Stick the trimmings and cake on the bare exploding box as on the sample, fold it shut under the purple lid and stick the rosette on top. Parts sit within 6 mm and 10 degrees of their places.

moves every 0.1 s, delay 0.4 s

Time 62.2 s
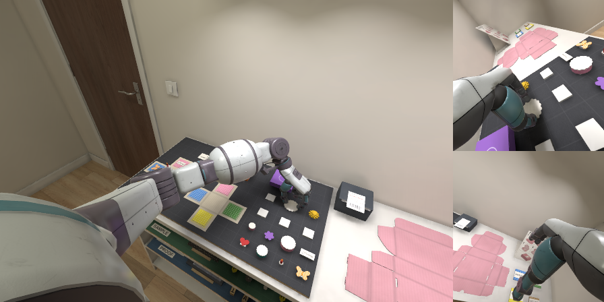C537 R677551262500600500563500577119t521486652i530630654m506630655e651560146 L574673384501600500414501551019t522470653i523415655m508446593e453616349 E539537

Lm500500496
Lm500500496
Lm500500496
Lm500500496
hold
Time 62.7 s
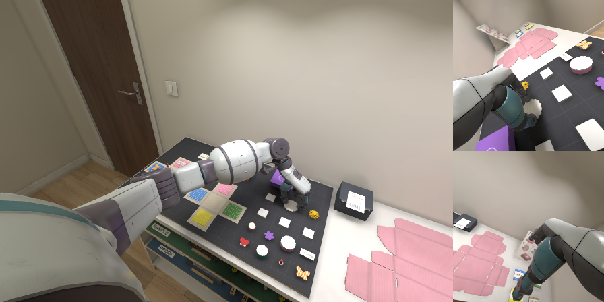C537 R677551262500600500563500577119t521486652i530630654m506630655e651560146 L574673384501600500414501551019t521470653i523416655m509447589e453616349 E539537

Lm500500496
hold
hold
L500500500m500499498
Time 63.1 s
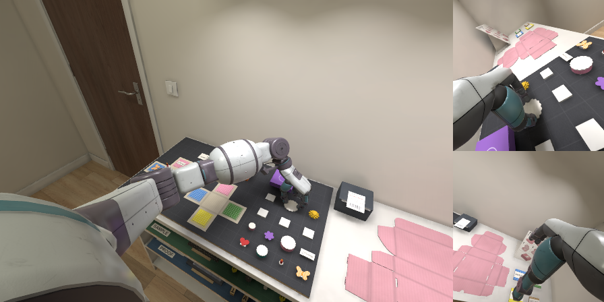C537 R677551262500600500563500577119t521486652i530630654m506630655e651560146 L574673384501600500414501551019t521470653i523415655m509446584e453616349 E539537

L500499500
L499497500
L495494500m500498499
L490491501t501492498i501508498
L479492502t500495499i500505499m500499500
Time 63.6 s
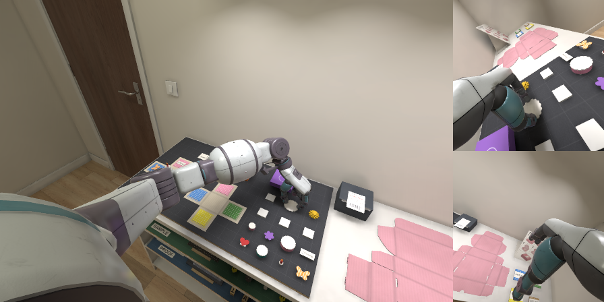C537 R677551262500600500563500577119t521486652i530630654m506630655e651560146 L574673383501600500414501551019t521470653i523416655m509446580e453616349 E539537

L467493503m500501502
L455495503i501506499e458491500
L448495504t501494499
L444496505t501492499i501508499
